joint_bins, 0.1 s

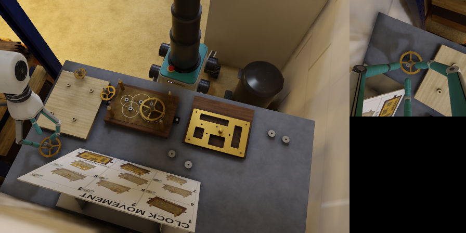R joints 83 21 -116 36 -75 53 17, 786 -216 71, 27 -1 -96, -96 4 -27, 37, tips 0 -25 199, 22 13 199, -22 12 199. Torso joints 528. Base. Camera 889 259 872, -36 -13 -93, -34 94 0

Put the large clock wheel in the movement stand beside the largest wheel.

127 127 128 126 128 128 127 54 128 128 128 128 128 128 128 128 128 128 128 128 128
